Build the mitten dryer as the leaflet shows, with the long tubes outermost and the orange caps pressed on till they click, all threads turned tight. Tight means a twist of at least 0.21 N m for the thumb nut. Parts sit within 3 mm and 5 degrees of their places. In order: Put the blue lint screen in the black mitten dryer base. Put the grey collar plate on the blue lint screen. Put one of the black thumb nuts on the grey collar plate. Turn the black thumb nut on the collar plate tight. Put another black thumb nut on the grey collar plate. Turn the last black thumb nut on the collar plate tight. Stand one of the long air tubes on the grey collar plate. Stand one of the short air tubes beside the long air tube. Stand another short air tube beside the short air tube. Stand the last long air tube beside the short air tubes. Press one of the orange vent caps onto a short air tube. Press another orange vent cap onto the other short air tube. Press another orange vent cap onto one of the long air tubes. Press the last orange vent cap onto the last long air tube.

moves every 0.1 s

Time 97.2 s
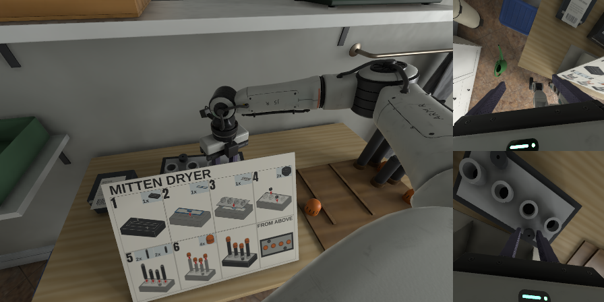C542 R498622351500600500581500559042e569538332 L402577261500600500573500568128e374521192 E468542

R500500500500450500500
R500500500500450500500e499499501
R500500500500450500500
R500500500500450500500
R500500500500451500500
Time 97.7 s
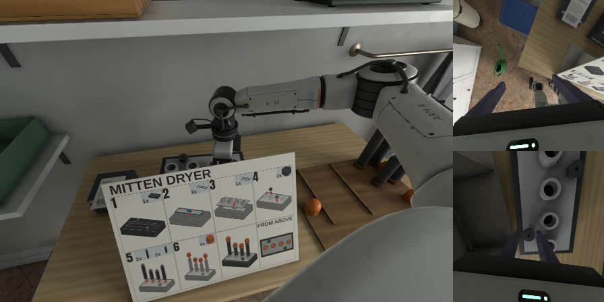C542 R498622351500600500500500600042e569538332 L402577261500600500573500568128e374521192 E468542

R500500500500451500500e500499501
R500500500500451500500
R500500500500450500500
R500500500500461500500
R500500500500482500500
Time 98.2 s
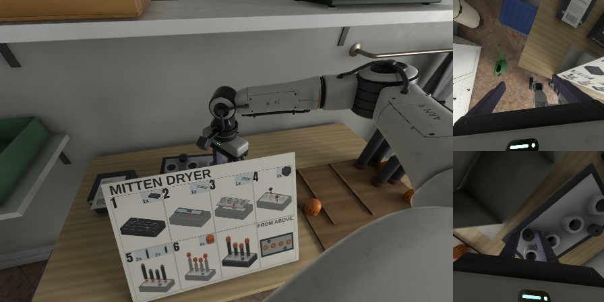C542 R498622351500600500427500568042e569539332 L402577261500600500573500568128e374521192 E468542

R500500500500496500500
hold
R500500500500500500460
R500500500500500500460
R500500500500500500460
hold
